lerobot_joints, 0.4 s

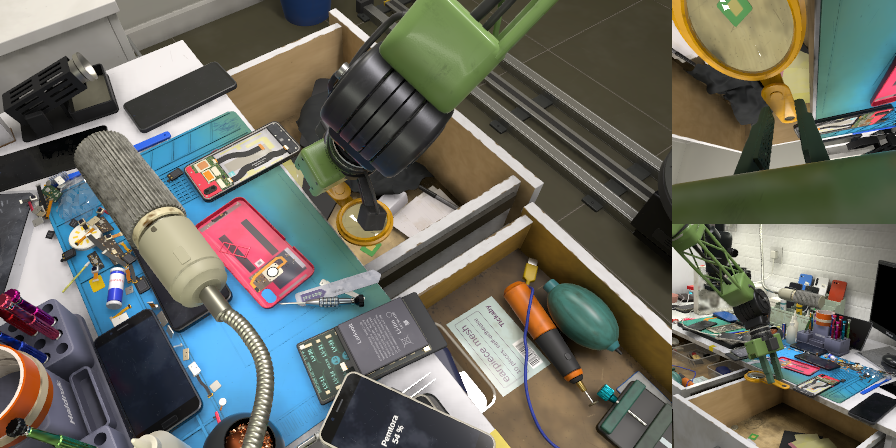R joints 11 70 65 -43 47 109, 1065 -320 96, 0 -50 -86, 100 1 0, 28. Torso joints 697. Camera 1267 61 610, -27 -50 -83, -84 54 -5
{"j1.pos": 11.2, "j2.pos": 70.2, "j3.pos": 64.9, "j4.pos": -42.5, "j5.pos": 46.9, "j6.pos": 108.6, "grip.pos": 27, "t1.pos": 697.0}

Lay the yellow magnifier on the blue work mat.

{"j1.pos": 12.0, "j2.pos": 66.3, "j3.pos": 71.2, "j4.pos": -44.6, "j5.pos": 31.7, "j6.pos": 86.0, "grip.pos": 18, "t1.pos": 696.9}
